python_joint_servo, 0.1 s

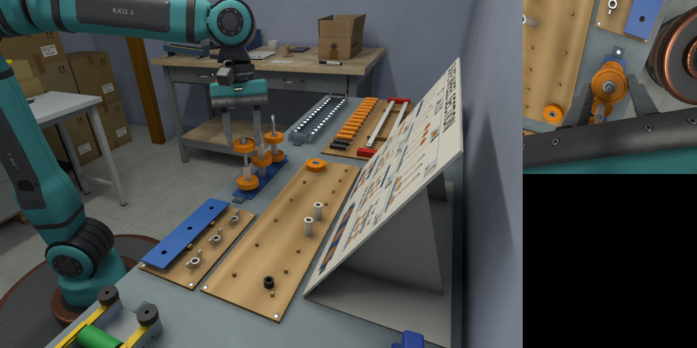R joints -22 -10 109 -12 80 -94, 541 147 118, 10 -18 -98, -88 -48 0, 47. Camera 869 -404 397, -41 77 -49, 90 43 -6
arm.servo_j([-0.391, -0.170, 1.895, -0.214, 1.394, -1.640])
arm.gripper.move(0.047)

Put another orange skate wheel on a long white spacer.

arm.servo_j([-0.390, -0.165, 1.950, -0.216, 1.335, -1.627])
arm.gripper.move(0.037)
